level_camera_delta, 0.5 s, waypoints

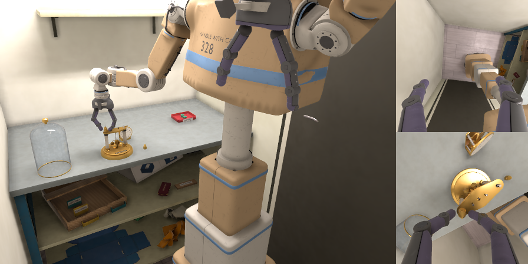R -398 569 1218, 0 100 0, 100 0 -6, 24, tips 0 -20 146, 0 20 146. L 95 138 465, 0 100 0, -65 0 76, 126, tips 0 75 146, 0 -74 147. Base. Camera 1507, 2 43 90, 100 -4 0

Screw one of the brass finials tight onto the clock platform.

R500500500500500500476t500511498i500489497 L500500500500500500500 B500500500
